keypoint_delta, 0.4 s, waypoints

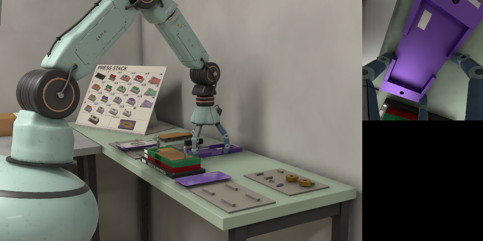R 75 358 1458, 0 100 0, 46 -1 -89, 114, tips 0 -67 148, 57 31 148, -55 34 147. Base. Camera 374, 0 17 98, 100 2 0

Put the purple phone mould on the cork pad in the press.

R496411493501500484500501517t500514501i500493500m505487501 B500500500
